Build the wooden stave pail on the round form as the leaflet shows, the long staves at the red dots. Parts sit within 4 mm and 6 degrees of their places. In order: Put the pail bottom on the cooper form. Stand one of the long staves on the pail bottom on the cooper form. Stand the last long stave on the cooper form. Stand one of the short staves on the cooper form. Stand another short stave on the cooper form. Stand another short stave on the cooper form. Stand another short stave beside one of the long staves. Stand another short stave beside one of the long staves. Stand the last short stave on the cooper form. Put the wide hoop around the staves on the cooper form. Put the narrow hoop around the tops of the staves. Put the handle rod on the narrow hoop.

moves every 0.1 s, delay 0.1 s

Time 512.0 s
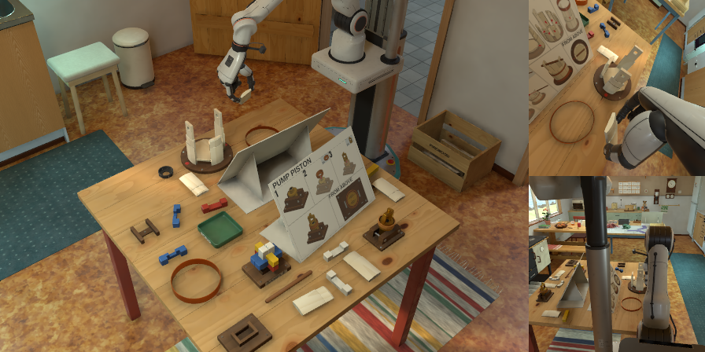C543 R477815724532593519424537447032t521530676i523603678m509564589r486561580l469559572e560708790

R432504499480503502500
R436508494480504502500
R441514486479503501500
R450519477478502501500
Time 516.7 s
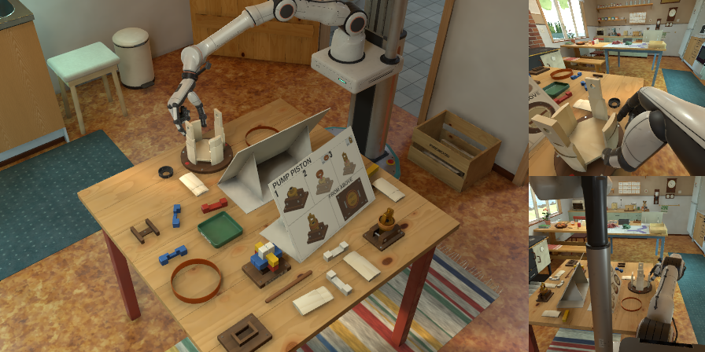C543 R431837696536582455423499436044t521521677i521611678m509561605r486558593l470556584e520753787

R496498506508501506500
R495498507510501507500
R496500506510500507500
R502505506508500506500
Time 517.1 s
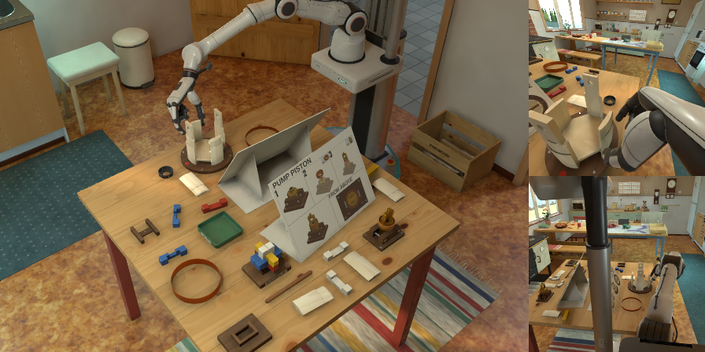C543 R428837698529588463422500437044t521521677i521612678m509562605r486557594l470555585e522749786

R510512509505500505500
R515518512503500503500
R515521511502500502500
R514521510
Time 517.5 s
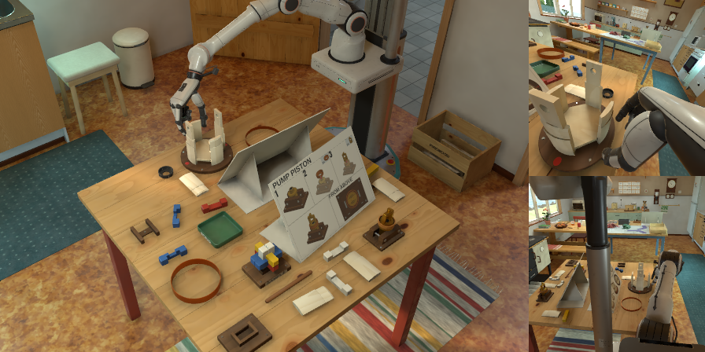C543 R431843702523593471422500437044t521521677i521612678m509562605r486557594l470555585e525744786

R511518507
R508514506
R504507503
hold
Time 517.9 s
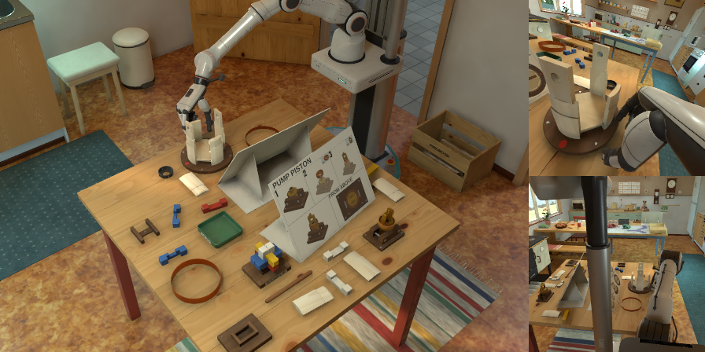C543 R435851705522593471422499437044t521521677i521612678m509562605r486557594l470555585e526742786

hold
hold
hold
R502499500
R503499499
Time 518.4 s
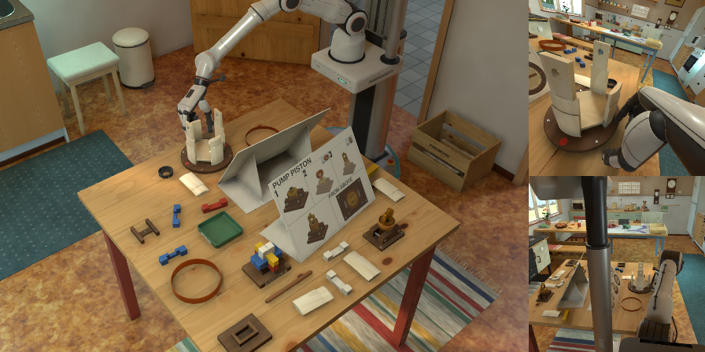C543 R435852706522593472422499437044t521521677i521612678m509562605r486557594l470555585e525742786

R503498498
R503498497501500500500
R504498497
R504498496
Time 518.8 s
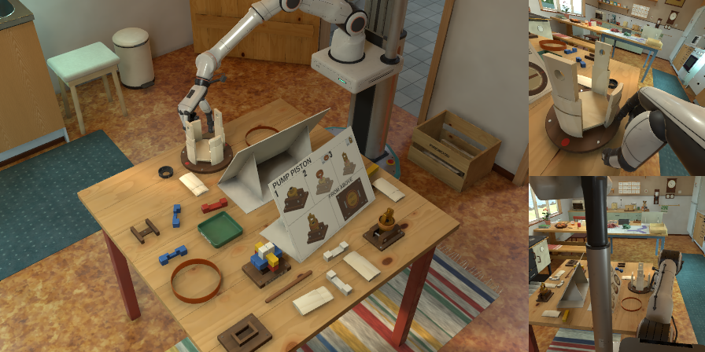C543 R436852705522593472422500437044t521521677i521612678m509562605r486557594l470555585e526742785

R503498497500499500500
R503499497
R503499499
hold
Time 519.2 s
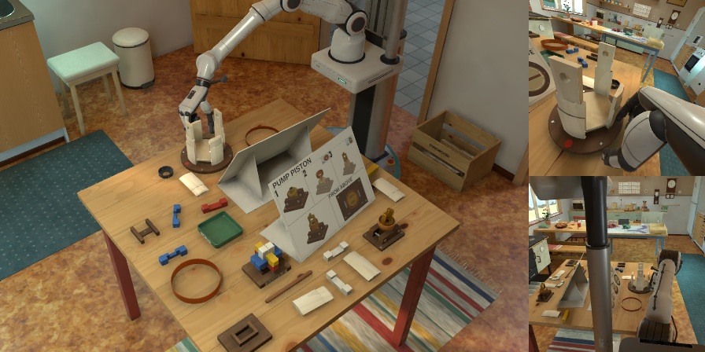C543 R438852703523594473422500437044t521521677i521612678m509562605r486557594l470555585e526742785

hold
R499499502
R498499503
R497499505
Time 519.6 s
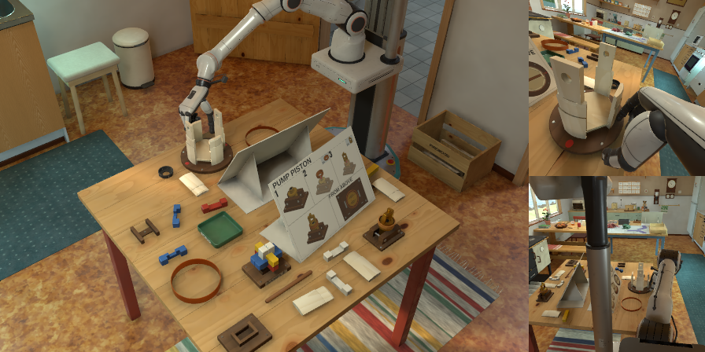C543 R438852703523594473422500437044t521521677i521612678m509562605r486557594l470555585e526742785

R497499505
R497499505
R499497504
R499495503
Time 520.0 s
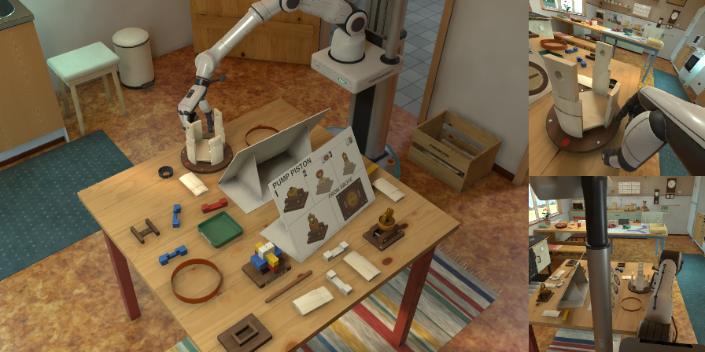C543 R436851705523593473423500437044t521521677i521612678m509562605r486557594l470555585e526742786

R499493502
R500493502
R500493502
R500494502
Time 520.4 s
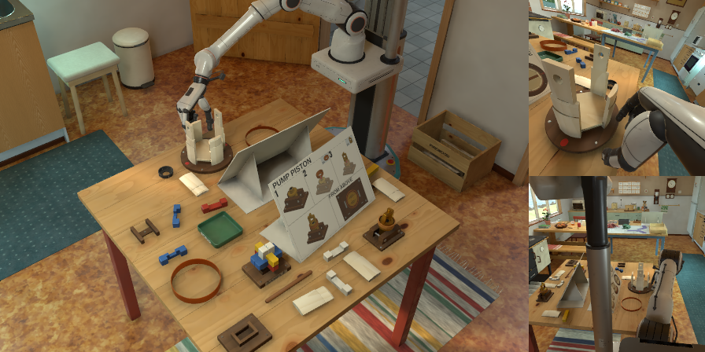C543 R435849706523593473422500437044t521521677i521612678m509562605r486557594l470555585e526741786

R500493501
R500493501
R500493501
R500494502
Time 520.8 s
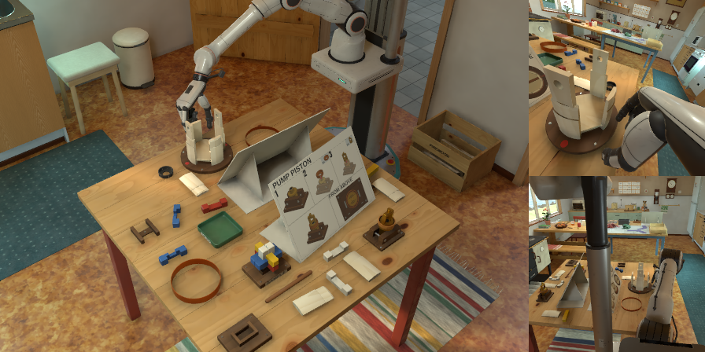C543 R435847706523593473422500437044t521521677i521612678m509562605r486557594l470555585e526740787

R500494502
R500494501
R500493501
R500493501
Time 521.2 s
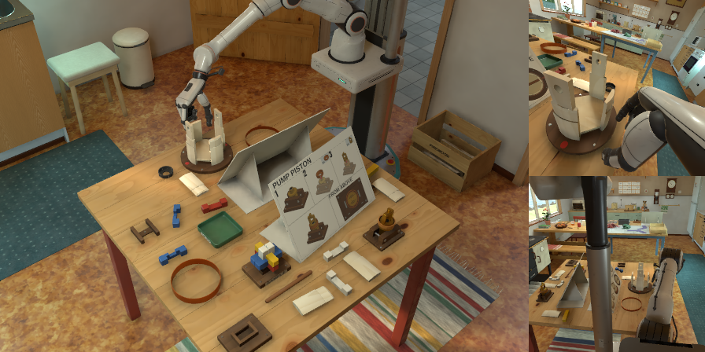C543 R435845707523593473422500437044t521521677i521612678m509562605r486557594l470555585e527739787

R500494501
R501497501
hold
hold
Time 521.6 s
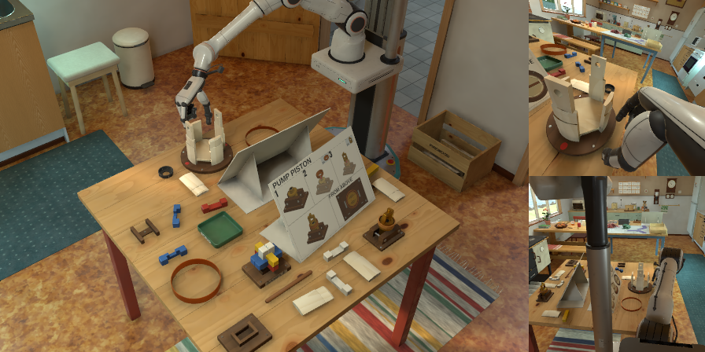C543 R435843707523593473422500437044t521521677i521612678m509562605r486557594l470555585e527738787

hold
R497493503499501500500
R494485505499502501500
R491472505499503502500
R492462503499503503500
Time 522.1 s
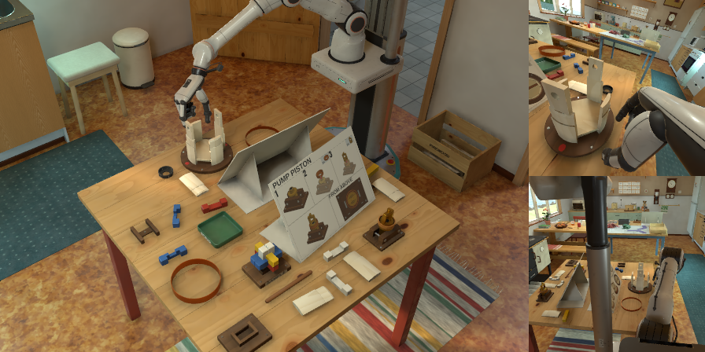C543 R433840708522593471421499438044t521521677i521612678m509562605r486557594l470555585e528737788

R496451498499501504500
R501445490499499504500
R508442480500497504500
R515444471500496504500
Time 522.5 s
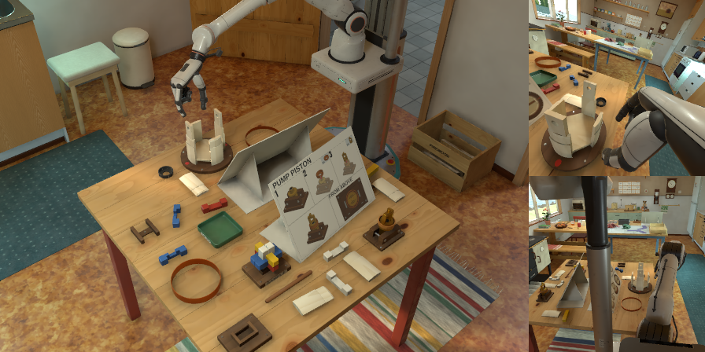C543 R431820707516594469420494440044t521521677i521612678m509562605r486557594l470555585e533729790

R520448465500495505500
R523450461500494506500
R525452459499494506500
R525454460498494507500
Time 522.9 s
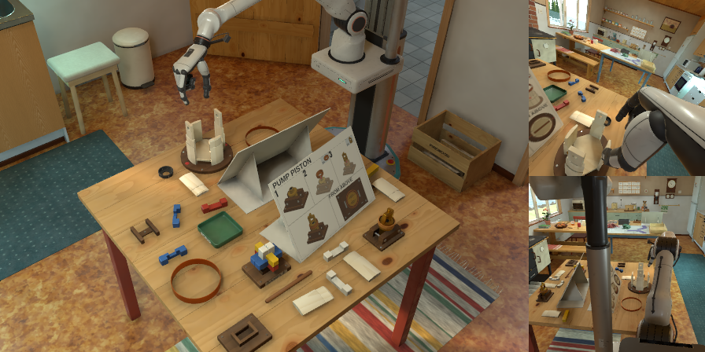C543 R438797692511595470426488434044t521521677i521612678m509562605r486557594l470555585e541723787

R523460466497495506500
R520467474497496505500
R515478482497497503500
R510485489498498502500
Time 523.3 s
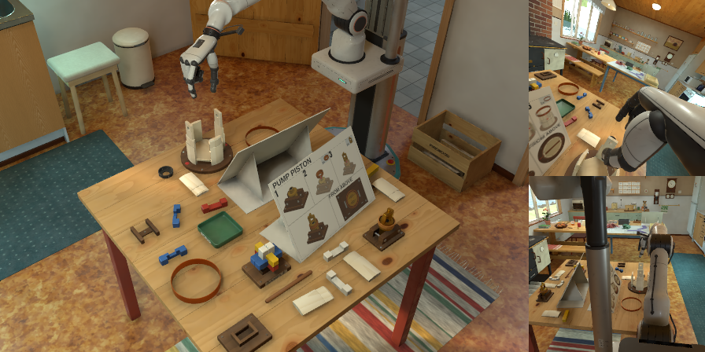C543 R448780676504595468432479429044t521521677i521612678m509562605r486557594l470555585e547719783

R504494496
R502497499
R500499502499500500500
R500499502
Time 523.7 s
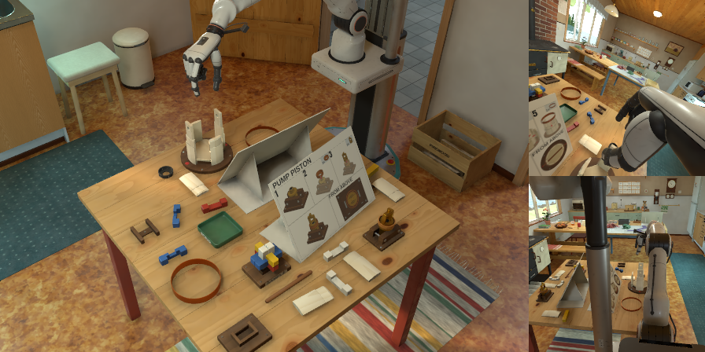C543 R450776673503594467434477429044t521521677i521612678m509562605r486557594l470555585e549718783

hold
hold
R501499501
hold
R501499502
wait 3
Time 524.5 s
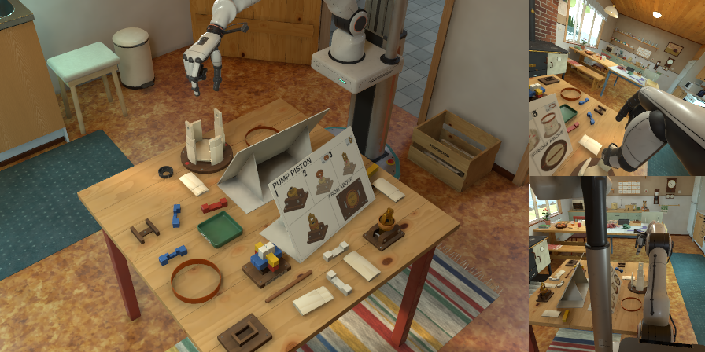C543 R450776673503594466434477429044t521521677i521612678m509562605r486557594l470555585e549718783

B500502500
B501507500
B503516500
B504524500
R502499499 B506532500
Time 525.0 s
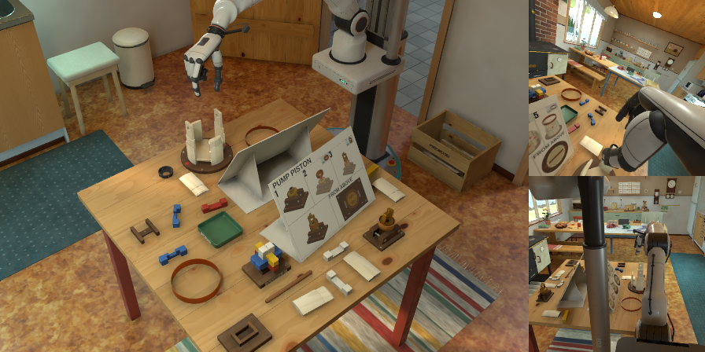C543 R451776671503594466434476429044t521521677i521612678m509562605r486557594l470555585e551718780

B507539500
B507545500
B508553501
B510558501
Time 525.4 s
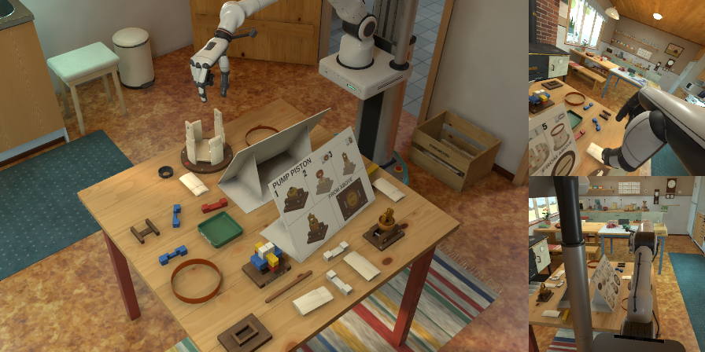C543 R459774658503594465434476429044t521521677i521612678m509562605r486557594l470555585e558718765

B511562500
B511563499
B511565499
B512568499
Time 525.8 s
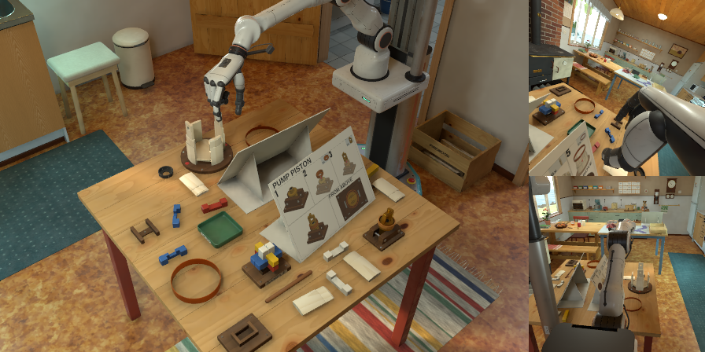C543 R473775632503594466434476429044t521521677i521612678m509562605r486557594l470555585e571718741

B513569500
B513568500
B512565500
B510563500
